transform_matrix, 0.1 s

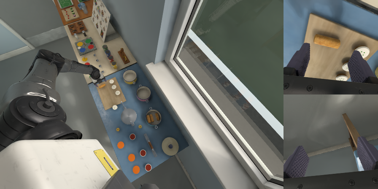R -290 -111 142, 0 0 -100, 42 91 0, 94. L 255 625 84, -1 0 -100, 99 -11 -1, 74. Base. Head 46 69. Camera 198 40 977, 25 26 -93, 72 -69 0
right matrix: -0.906 0.423 0.002 -0.290 0.423 0.906 -0.003 -0.111 -0.003 -0.002 -1.000 0.142; gripper: 0.094
left matrix: 0.114 0.993 -0.006 0.255 0.994 -0.114 -0.003 0.625 -0.004 -0.006 -1.000 0.084; gripper: 0.074
base: 0.000 0.000 0.000
head: 0.809 1.201

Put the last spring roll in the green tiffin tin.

left matrix: 0.150 0.989 -0.001 0.245 0.989 -0.150 0.004 0.637 0.003 -0.002 -1.000 0.082
